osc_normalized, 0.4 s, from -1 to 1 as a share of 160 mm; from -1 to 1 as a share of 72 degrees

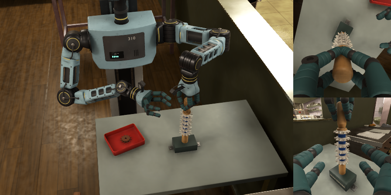R 423 130 188, 71 70 -1, 70 -71 0, 66, tips 19 -41 131, 19 41 131, -19 41 131, -19 -42 131. L 508 215 258, 0 0 -100, -90 -44 0, 0, tips 20 3 129, 19 -7 131, -19 -3 129, -19 7 131. Base. Camera 1501 -85 1200, -75 10 -66, 16 99 -3

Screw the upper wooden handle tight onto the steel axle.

[0.000, 0.000, 0.000, 0.000, 0.000, 0.000, -0.19, 0.000, 0.000, 0.000, 0.000, 0.000, 0.000, 0.000, 0.000, 0.000, 0.000, 0.000, 0.000, -0.001, 0.000, 0.018, 0.000, 0.000, 0.000, 0.25, 0.004, 0.228, 0.046, 0.000, -0.304, 0.080, 0.000, -0.292, 0.072, 0.000, 0.297, 0.071, 0.000, 0.000, 0.000]
